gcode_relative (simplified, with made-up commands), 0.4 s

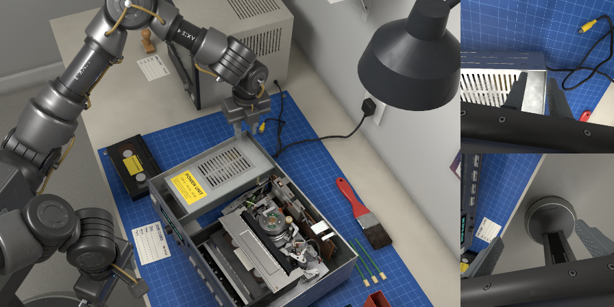R 383 57 253, 0 0 -100, 0 -100 0, 110. L 440 596 143, 0 1 -100, 72 69 1, 31. Camera 725 -225 1184, -22 56 -79, 93 37 0

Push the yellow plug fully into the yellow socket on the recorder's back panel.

T1 G91 G1 X0.0 Y-0.5 Z0.0
T2 G91 G1 X-29.2 Y48.8 Z-2.9 A0.6 B0.3 C-17.3 S31.0
